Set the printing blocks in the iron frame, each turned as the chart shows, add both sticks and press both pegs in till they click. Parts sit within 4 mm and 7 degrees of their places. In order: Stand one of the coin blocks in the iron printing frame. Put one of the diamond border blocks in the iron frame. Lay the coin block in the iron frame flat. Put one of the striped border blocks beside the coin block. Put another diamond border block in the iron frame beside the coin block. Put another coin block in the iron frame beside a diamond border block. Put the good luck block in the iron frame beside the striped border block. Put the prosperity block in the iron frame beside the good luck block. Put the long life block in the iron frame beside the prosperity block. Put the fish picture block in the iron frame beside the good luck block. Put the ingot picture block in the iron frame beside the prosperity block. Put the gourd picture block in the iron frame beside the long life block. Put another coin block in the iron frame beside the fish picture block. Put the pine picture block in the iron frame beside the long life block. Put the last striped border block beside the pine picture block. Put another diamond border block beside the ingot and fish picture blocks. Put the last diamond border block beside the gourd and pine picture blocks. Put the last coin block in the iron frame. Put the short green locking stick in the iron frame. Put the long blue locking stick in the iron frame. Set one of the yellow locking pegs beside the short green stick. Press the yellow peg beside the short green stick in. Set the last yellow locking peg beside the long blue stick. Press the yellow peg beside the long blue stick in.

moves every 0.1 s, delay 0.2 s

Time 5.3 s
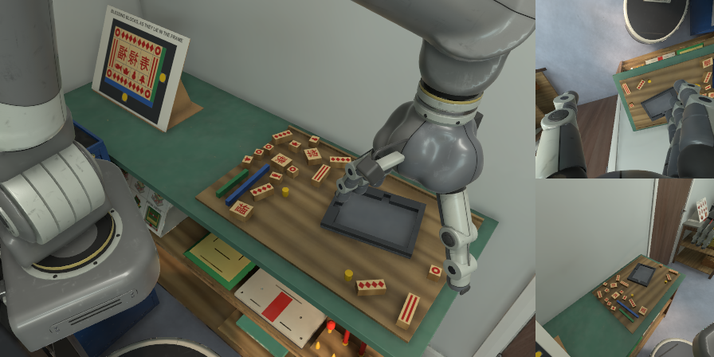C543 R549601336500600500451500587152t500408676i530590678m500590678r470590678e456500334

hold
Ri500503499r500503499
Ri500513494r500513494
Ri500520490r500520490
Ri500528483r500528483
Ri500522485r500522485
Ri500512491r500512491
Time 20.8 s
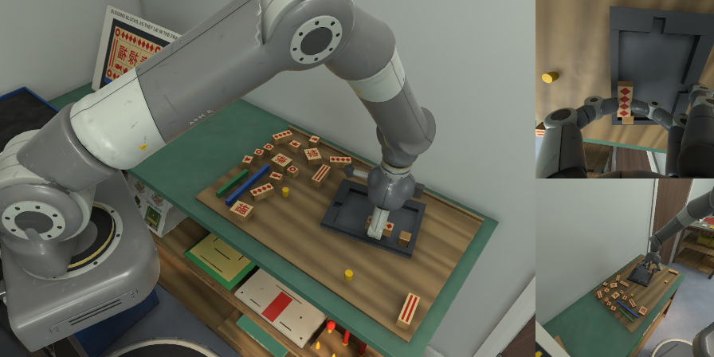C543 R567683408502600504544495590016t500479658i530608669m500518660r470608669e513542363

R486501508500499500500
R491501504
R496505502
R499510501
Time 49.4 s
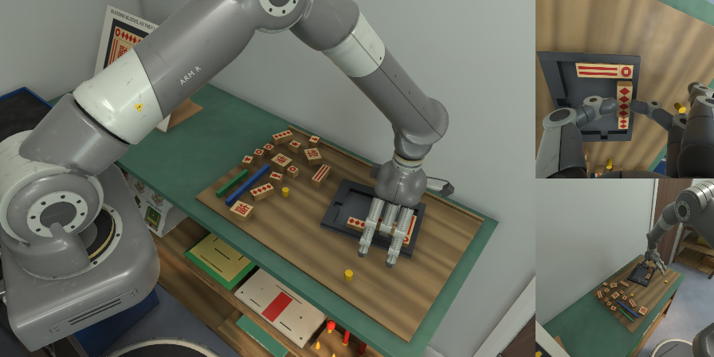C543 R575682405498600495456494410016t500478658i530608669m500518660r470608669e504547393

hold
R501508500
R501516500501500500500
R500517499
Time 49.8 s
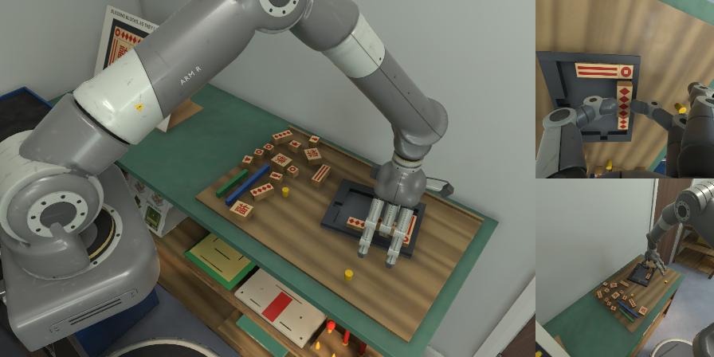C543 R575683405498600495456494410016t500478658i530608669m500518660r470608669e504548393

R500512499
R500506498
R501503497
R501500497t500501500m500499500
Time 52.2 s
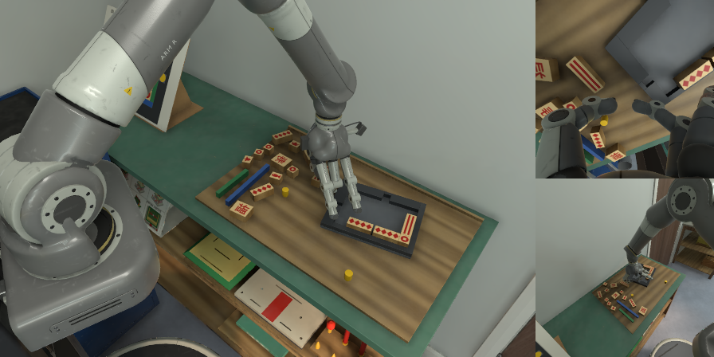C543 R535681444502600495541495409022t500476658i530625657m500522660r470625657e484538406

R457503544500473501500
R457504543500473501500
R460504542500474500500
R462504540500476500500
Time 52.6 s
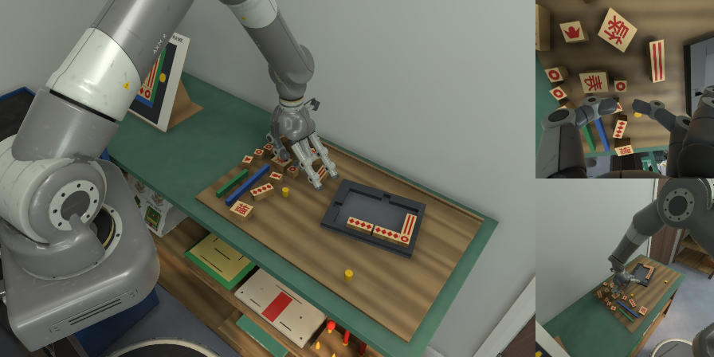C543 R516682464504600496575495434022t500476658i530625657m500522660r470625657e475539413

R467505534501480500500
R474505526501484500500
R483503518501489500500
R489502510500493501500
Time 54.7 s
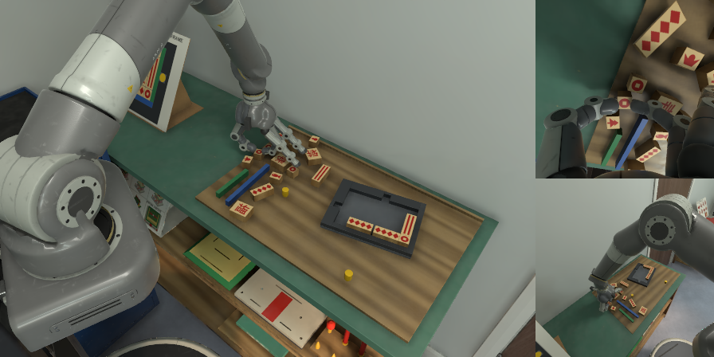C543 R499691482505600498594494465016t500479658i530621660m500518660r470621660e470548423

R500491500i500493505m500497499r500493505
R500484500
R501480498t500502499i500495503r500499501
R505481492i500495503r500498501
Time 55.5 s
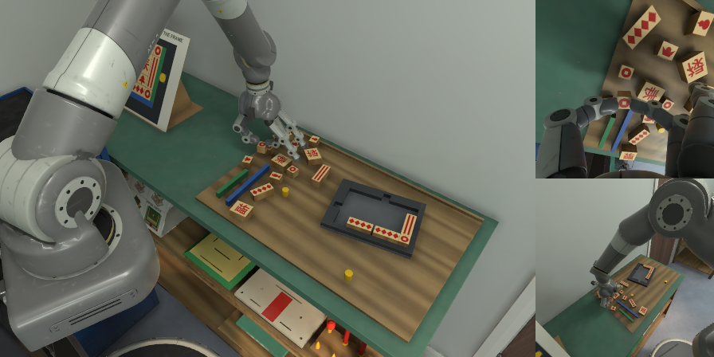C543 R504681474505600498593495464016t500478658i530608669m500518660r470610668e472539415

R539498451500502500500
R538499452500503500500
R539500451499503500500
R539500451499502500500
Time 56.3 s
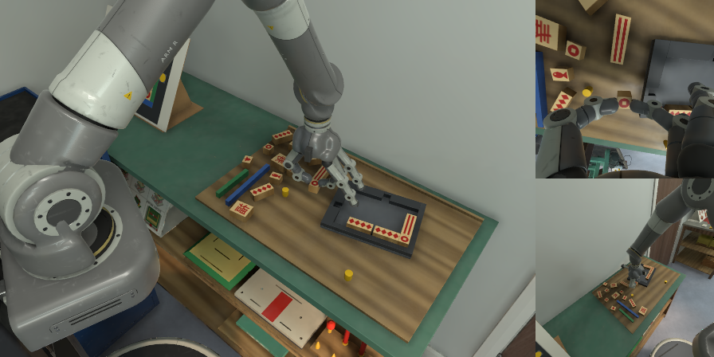C543 R539680432505600498591495459016t500478658i530608669m500518660r470608669e491532393

R523502470500501500500e513502482
R515502480500501500500
R509501488
R505502495
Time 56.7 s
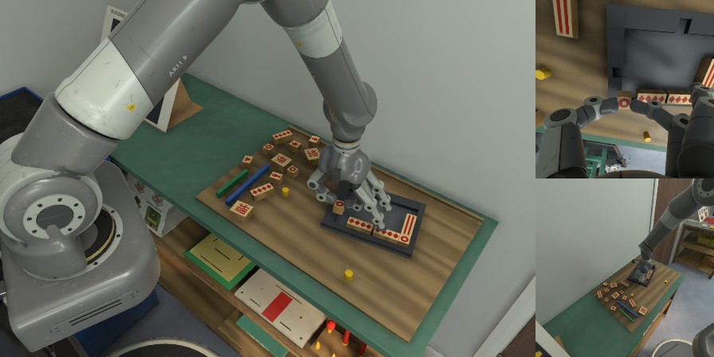C543 R550681418504600498590495456016t500478658i530608669m500518660r470608669e498534384

R502503499
R500502500
hold
hold
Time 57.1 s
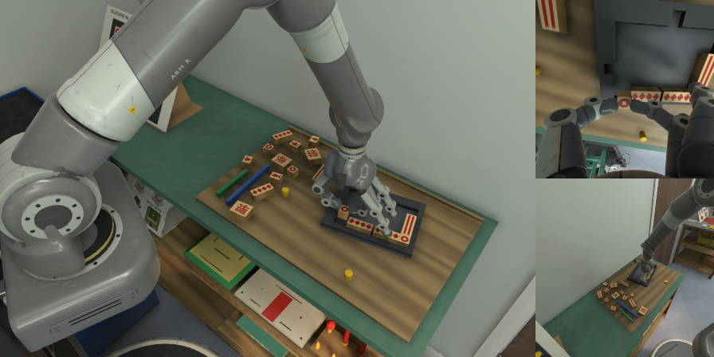C543 R551682417504600498590495456016t500478658i530608669m500518660r470608669e499534384

R500507501
R500514501
R500515501
R501512499
R503507497
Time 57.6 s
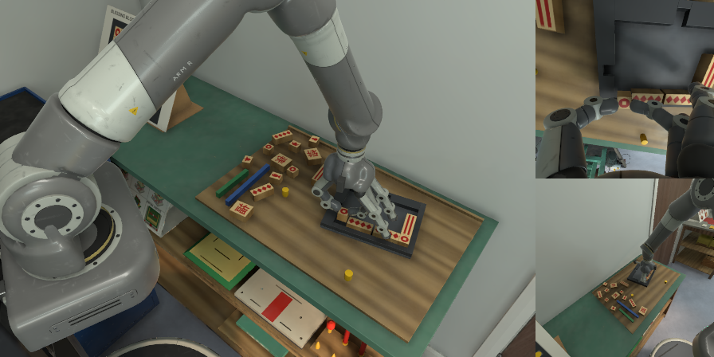C543 R551686417504600497590495456016t500478658i530608669m500518660r470608669e500537386

R504503495
Rt500501500m500499500
R501499498t500499500m500501500
Rt500498500m500503500
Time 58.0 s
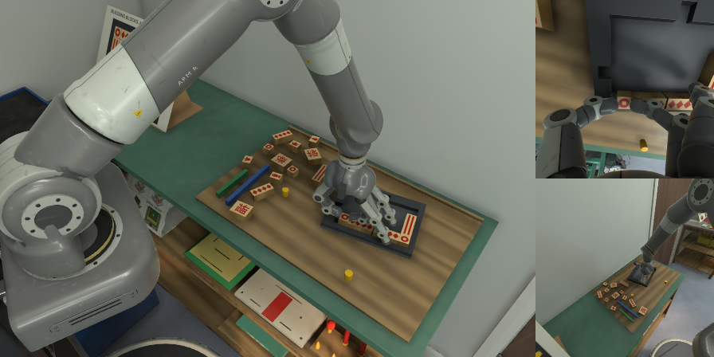C543 R552689416504600498590495456016t500478658i530608669m500518660r470608669e502539385

R500500500t500497500
Rt500498500i500504498m500503500r500504498
Rt500499500i500510493r500510493
R500499500i500512491r500512491
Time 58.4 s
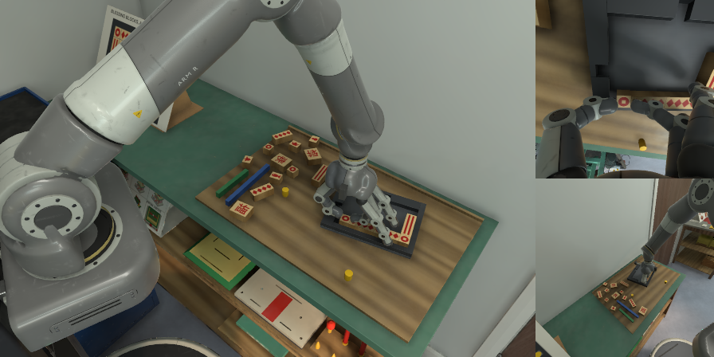C543 R552688415504600498590495456021t500476658i530608669m500520660r470608669e502539385

R500493500i500510492r500511492
R498487500t500496500i500507494m500504500r500507494
R491488502t500488500i500505496m500512500r500504496
R481493504500501500500t500489500r500502498
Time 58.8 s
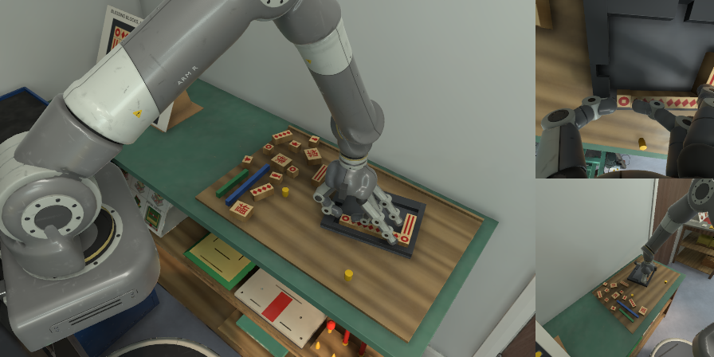C543 R552686415505600498590495456022t500476658i530621660m500522660r470622660e500537384

R466494506r500505496
R452493508500501500500r500505496
R444493509500502501500
R442496510500502501500
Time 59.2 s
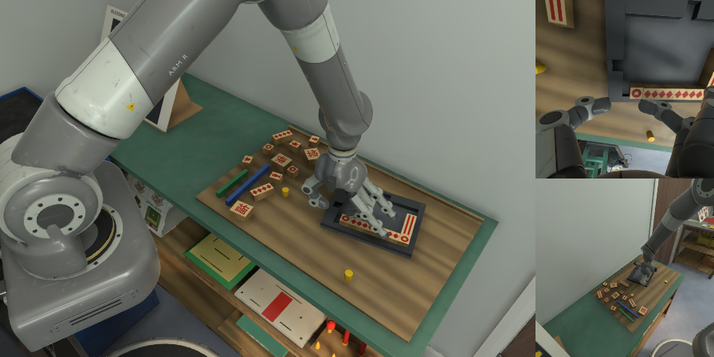C543 R541683417505600498589495455044t500466657i530625657m500533660r470623659e492530387

R443499510500502501500
R443502510
R444504510500501501500
R448505509501502501500
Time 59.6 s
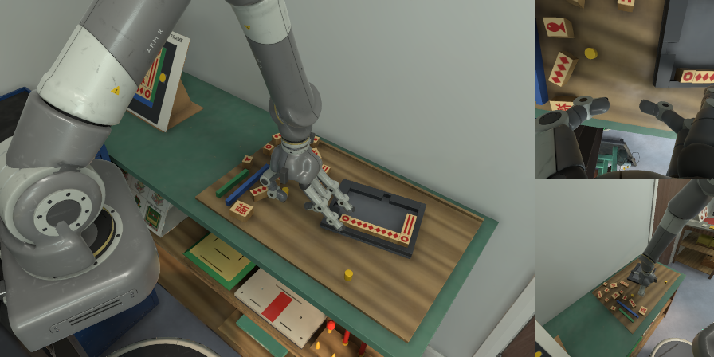C543 R515681422504600498588495452046t500464658i530625657m500533660r470623658e479523393

R456506507
R465506505500501501500
R477505504
R487504503
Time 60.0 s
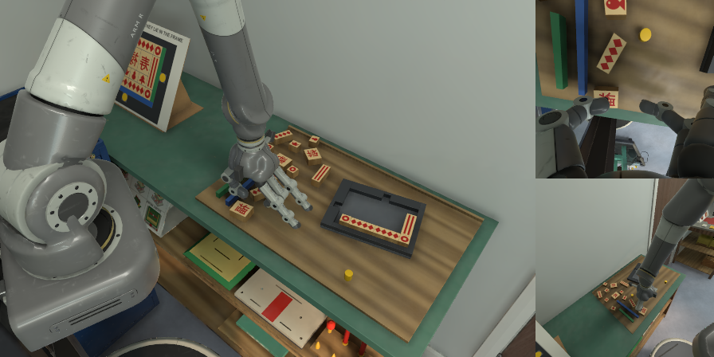C543 R494684425504600499587496450046t500464658i530625657m500533660r470623658e469522400

R494503501
R498503500
hold
hold
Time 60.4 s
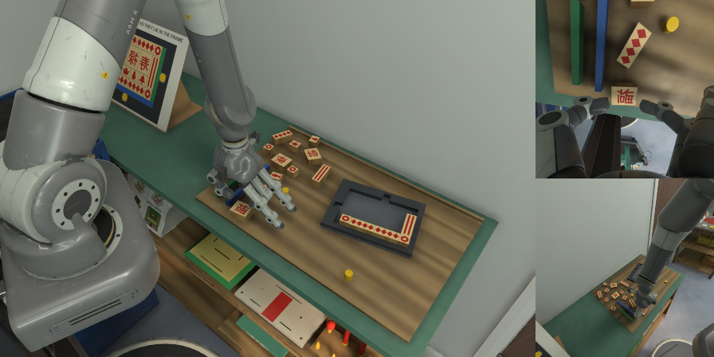C543 R488685426503600499586497450046t500464658i530625657m500533660r470623658e467523402

hold
R500507499
R500513499
R501513500
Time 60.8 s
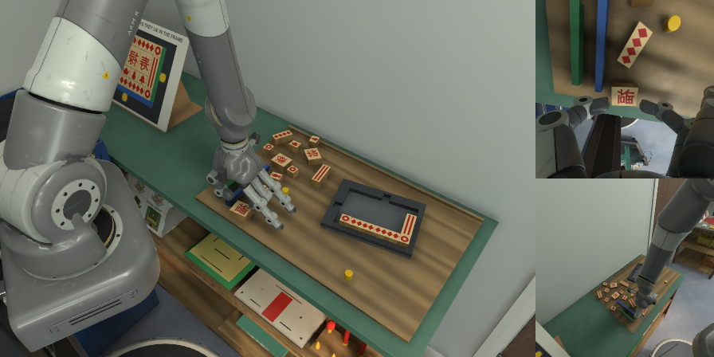C543 R488686426503600499586497450046t500464658i530625657m500533660r470623658e468524403

R501509500t500502500m500496500
R500504500t500503500m500495500
R500502500m500495500
Rt500503500m500499500
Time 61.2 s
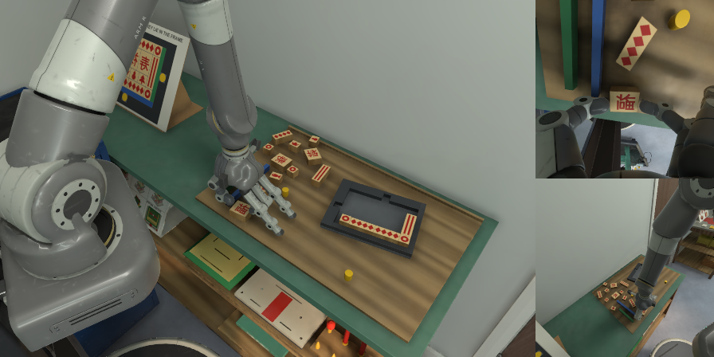C543 R488691426503600498586497450043t500465658i530625657m500532660r470623658e470527405

Rt500503500i500497502m500497499r500499500
Ri500493506r500497503
Ri500493506r500496504
R500500500i500493506r500497502
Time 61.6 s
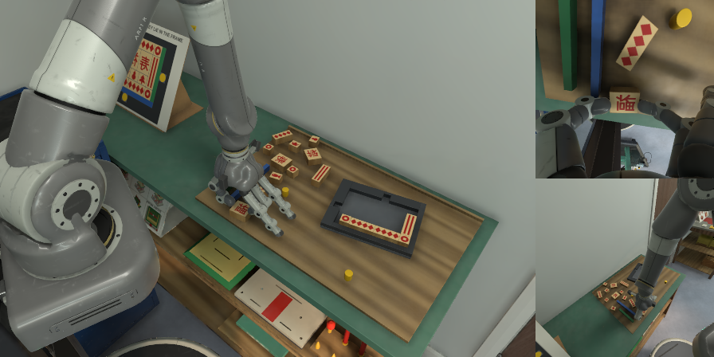C543 R488691426503600499586497450040t500467658i530622659m500530660r470620661e470527405

R500496500i500492506r500497503
R500492500
R500485500
R501480499t500503499i500496502m500496499r500499500
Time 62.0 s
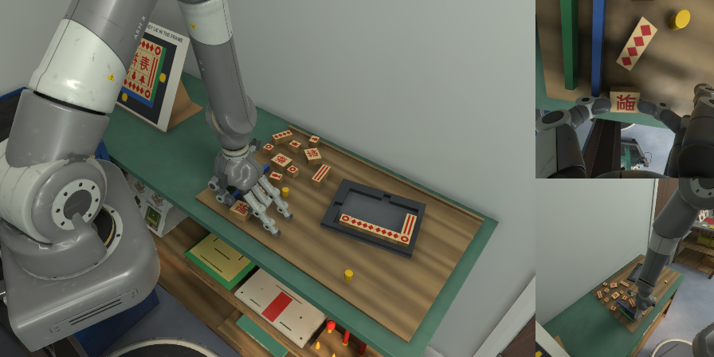C543 R488689426503600499586497450039t500467658i530613666m500530660r470615665e469526404

R509480498500496500500i500496502r500497502
R520484496500490500500r500496503e513491480
R536491494500482501500i500499501r500495503e527498477
R550496492500475501500e536505476
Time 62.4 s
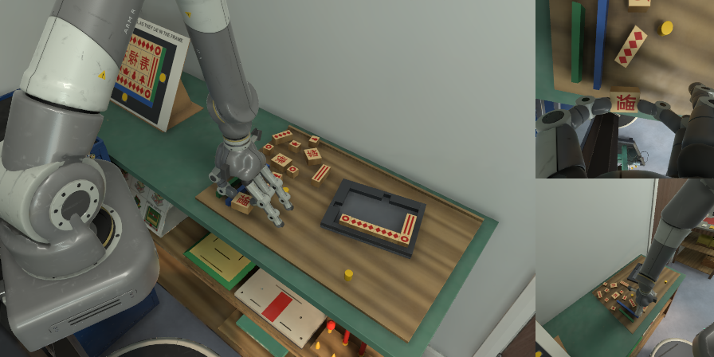C543 R493681425503600499590497456039t500467658i530608669m500530660r470613666e469520397

R557498491500471500500e540509473
R559498491500470500500r500498501
R559499490500471500500
R559499490500471500500
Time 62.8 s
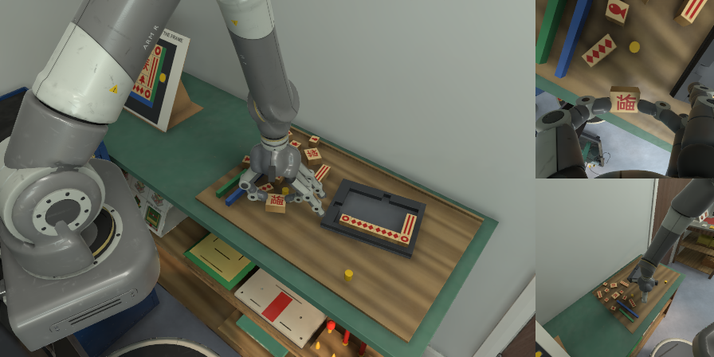C543 R517680422503600500600497498039t500467658i530608669m500530660r470609669e486523386

R559499490500470500500
R559500491500470500500
R559501491500470499500
R559501491501470499500
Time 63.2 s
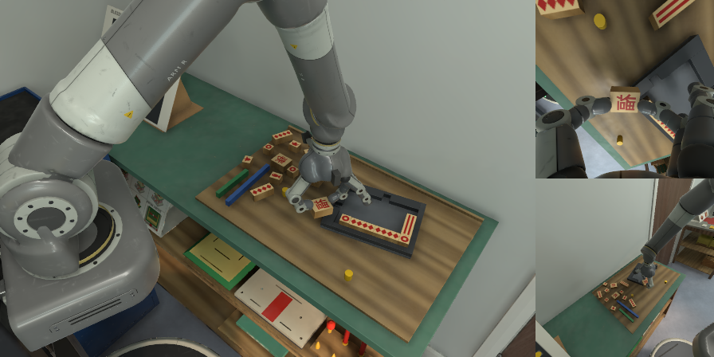C543 R543680418502600501590498543039t500467658i530608669m500530660r470608669e502532373

R557501491501471500500
R554502491500473499500
R546503492500477499500
R536502494500482499500
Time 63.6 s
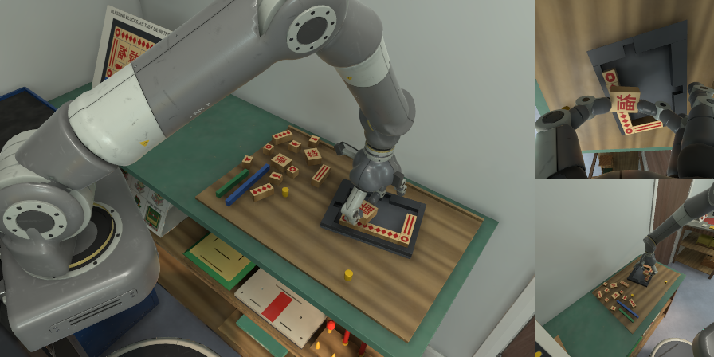C543 R569680414501600502563498578039t500467658i530608669m500530660r470608669e514544364

R524501497501488499500
R514501498500493499500
R506502499500496499500
R501502501
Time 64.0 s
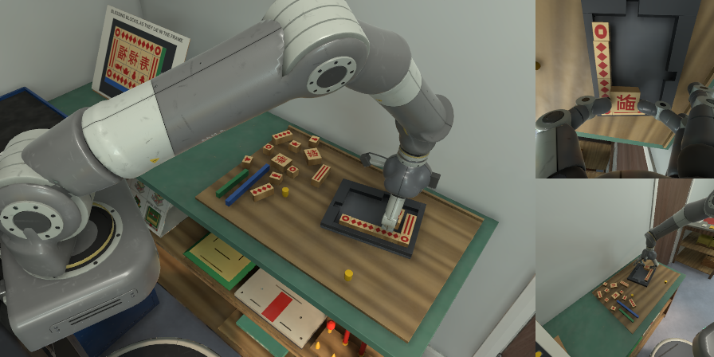C543 R580681412501600503545497589039t500467658i530608669m500530660r470608669e519552361

R499502500
hold
R500500500
hold
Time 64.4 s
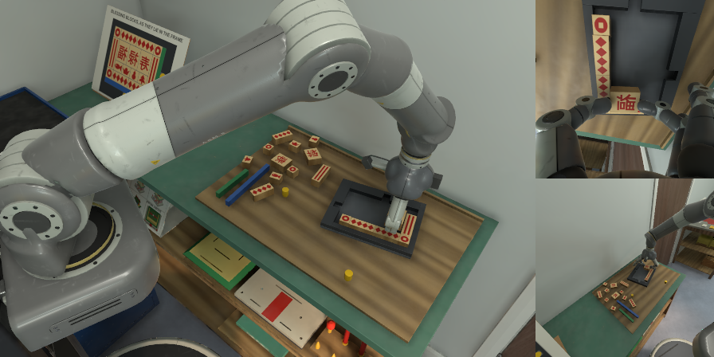C543 R581682412501600503544497590039t500467658i530608669m500530660r470608669e519553361

R500501500
R499506500
R499511500
R499513500
R500511499
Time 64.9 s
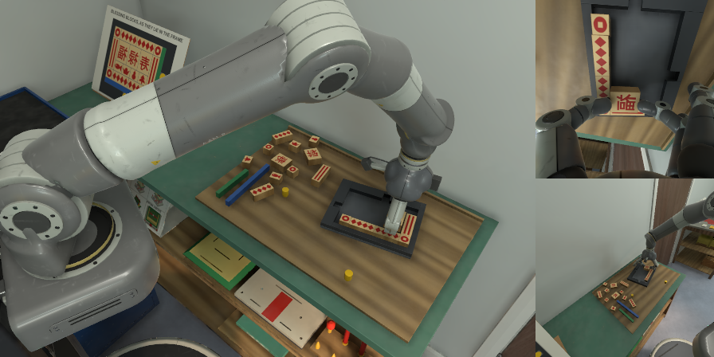C543 R581685412501600503544497590039t500467658i530608669m500530660r470608669e520554361

R501506497
R501503496t500502499m500497499
Rt500501500m500499500
R500499499t500499500m500501500
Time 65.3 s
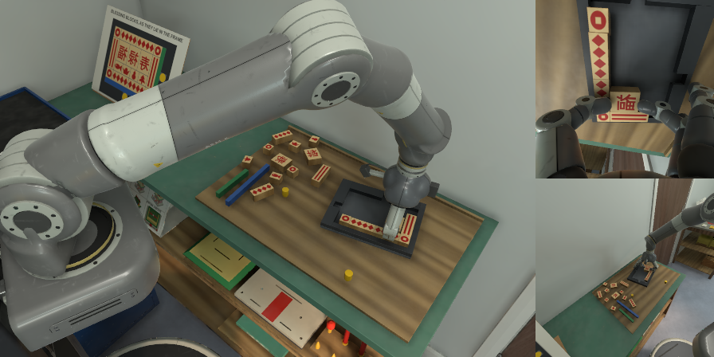C543 R581688411501600503544497590039t500467658i530608669m500530660r470608669e520556361

R500499500t500497500m500502500
Rt500496500m500504500
Rt500497500i500507495m500503500r500507496
Ri500511492r500512492
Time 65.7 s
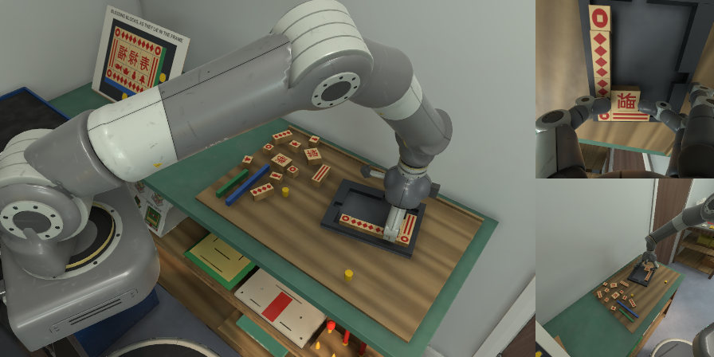C543 R581688411501600503544497590043t500466658i530608669m500532660r470608669e520556361

R500499500i500513491r500513491
R500494500i500510492r500509492
R499489501500499500500t500502500i500507494m500496500r500507494
R496490506500494500500t500503500
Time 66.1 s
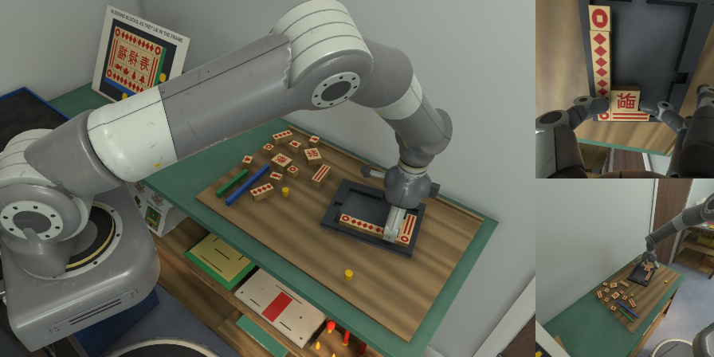C543 R581687411502600503544497590046t500464658i530621660m500533660r470621661e520555361

R492494513500488500500
R486496523500479501500m500499499
R480495533499470500500t500502500e499501508
R477495537500465500500e498501511
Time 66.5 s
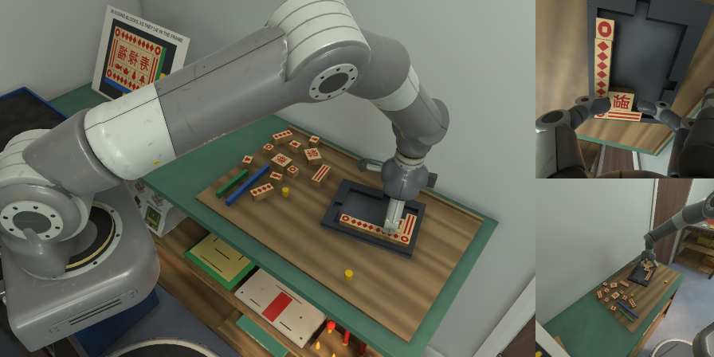C543 R577684417500600503526497597040t500467658i530624657m500530660r470625656e519553362

R476496538500464500500e498503514
R476497538500464500500m500500501
R476497538500465500500
R476498539500465500500
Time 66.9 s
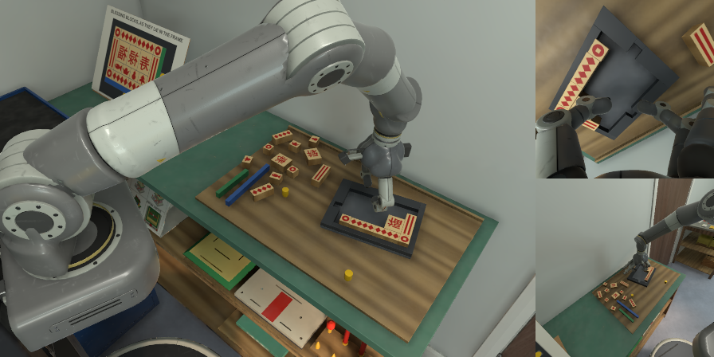C543 R566682434499600503471497596039t500468658i530624657m500530660r470625657e518555368

R476500539500464500500
R476501539500464500500
R476501538500465500500
R476502538500465500500
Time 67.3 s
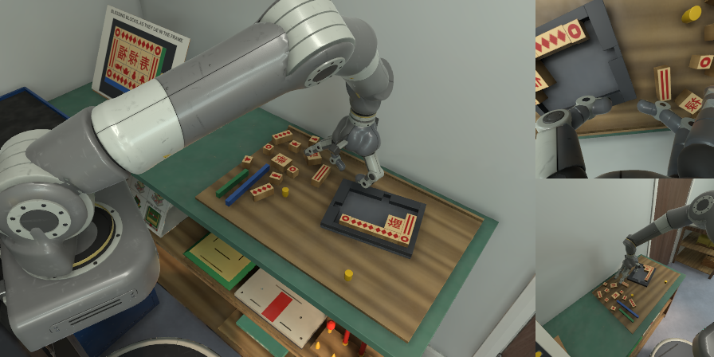C543 R555681451498600502424497565039t500468658i530624657m500530660r470625657e517558377

R476503538500464500500
R477505537500465500500
R478505535500468500500
R481505530501472500500
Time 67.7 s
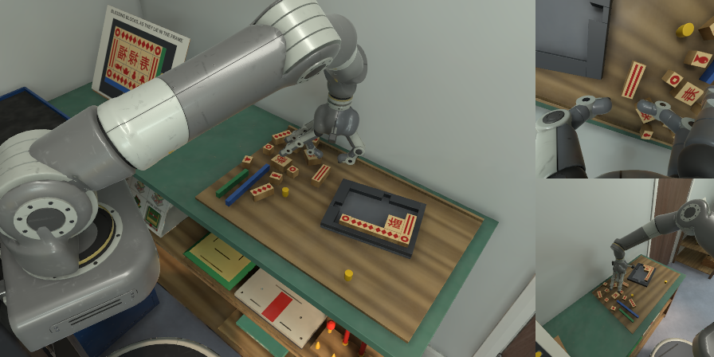C543 R545683467497600500401497516039t500468658i530624657m500530660r470625657e514564389

R486504524501478500500e496514515
R491503515500486500500
R494502509500492500500
R497503504500496500500
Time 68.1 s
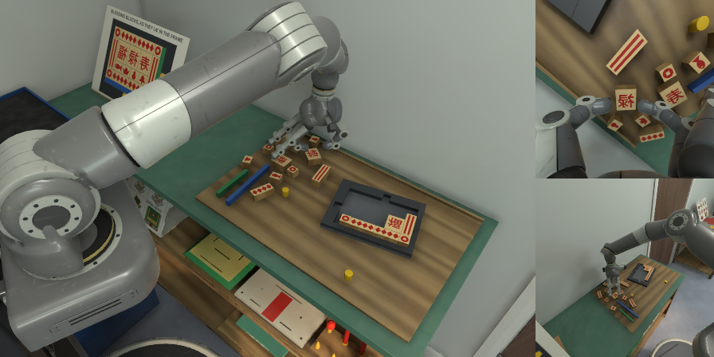C543 R538685478497600499402497481039t500468658i530624657m500530660r470625657e511570396

R499503501
R501502500
hold
hold
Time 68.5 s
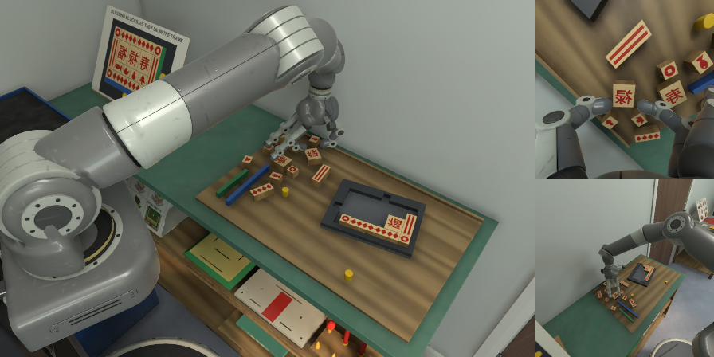C543 R537686479497600499403496477039t500468658i530624657m500530660r470625657e511571397

R499506500
R500512500
R500513500
R500509500501500500500t500504500m500495500
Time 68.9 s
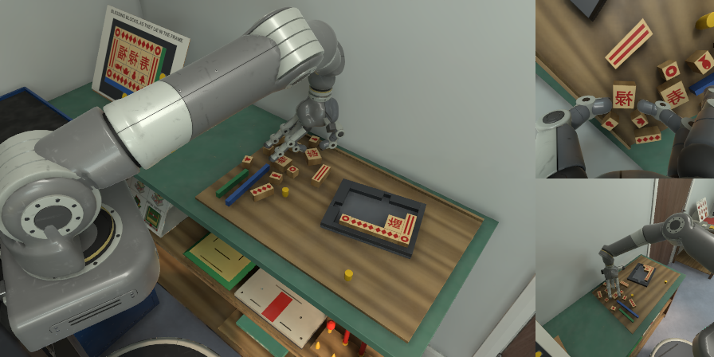C543 R537689479497600499403496477039t500468658i530624657m500530660r470625657e511573398

R500505500t500505500
Rm500494500
Rt500499500m500499500
Rt500500499i500497503m500496498r500498502
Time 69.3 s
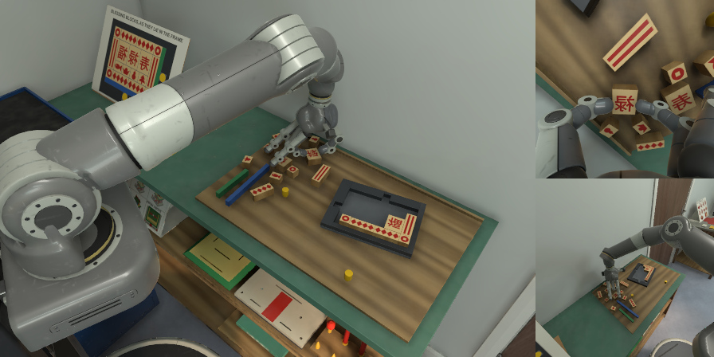C543 R537691479497600500403497477032t500471658i530624657m500526661r470625657e511574398

Ri500493506r500495505
Rt500502499m500496498r500493506
Ri500492506r500493505
R500496500i500492506r500494504
R500491500i500492505r500494504
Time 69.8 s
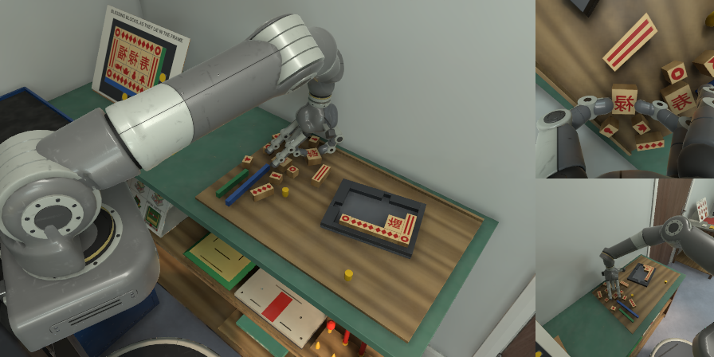C543 R537691479497600500403497477032t500470658i530617663m500525660r470618662e511574398

R500484500i500493504r500493505
R501480498500501500500
R505480491500503500500i500498501r500495503
R510483481500506500500
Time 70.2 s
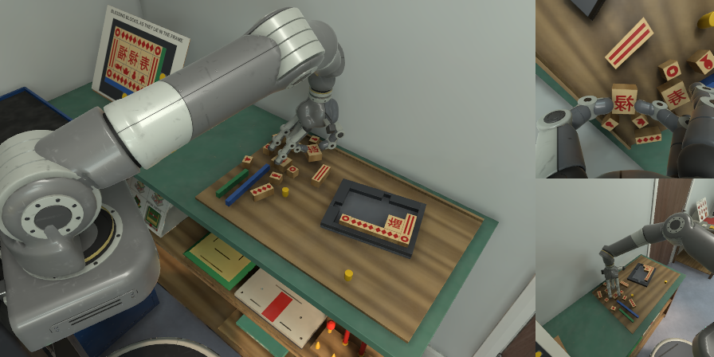C543 R537685479497600500403497478032t500470658i530608669m500525660r470611668e511570397

R519490465500510501500
R526495452500514501500e514485463
R530497445499517500500e514487460
R530498443499518500500
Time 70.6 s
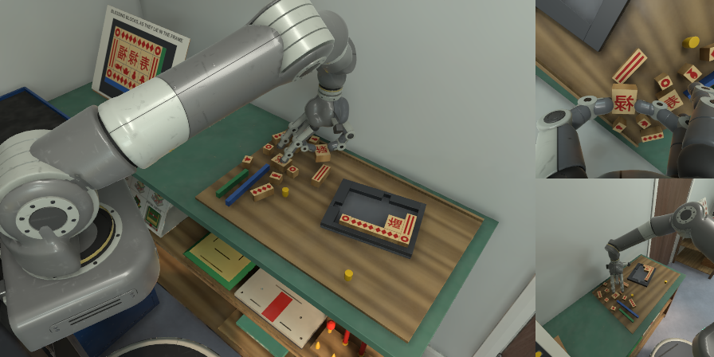C543 R545680465497600500400497493032t500470658i530608669m500525660r470608669e515562385

R529499443500518501500
R530500443500517501500
R530501445500516500500
R527503448499516500500
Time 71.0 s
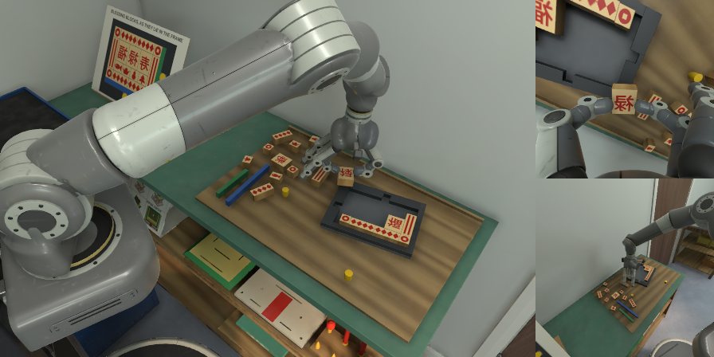C543 R559680440497600501402496520032t500470658i530608669m500525660r470608669e519557367

R523502456499514500500
R518502465500510500500
R512502476500507500500
R507502487499504500500e502503490
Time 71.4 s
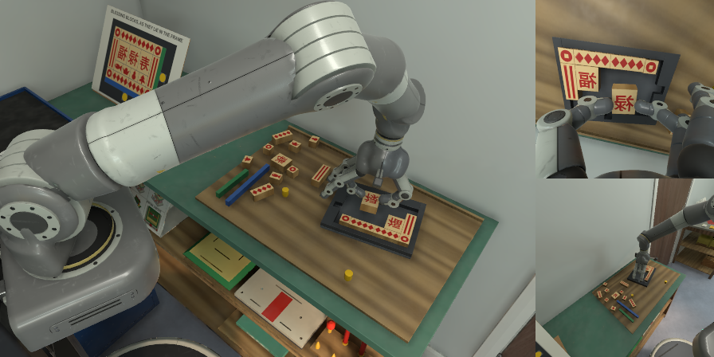C543 R569681420497600502409496540032t500470658i530608669m500525660r470608669e521555356

R504502495499502500500e502504495
R501503498e501502499
R500502500e500501501
Re500501500
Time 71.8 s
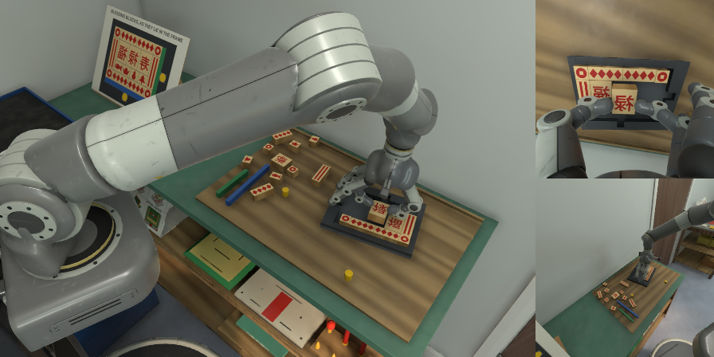C543 R571682416497600501410496544032t500470658i530608669m500525660r470608669e521556353

hold
hold
R500506499
R500512499
R500514500501500500500
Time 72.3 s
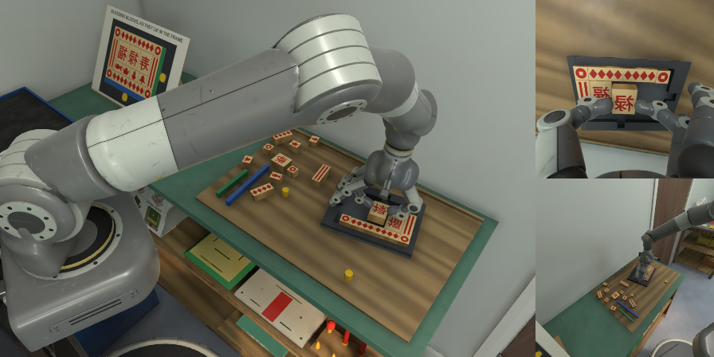C543 R571682416497600501410497544032t500470658i530608669m500525660r470608669e522557354

R500511500
R501506498
R501502497m500498500
Rt500501500m500499500
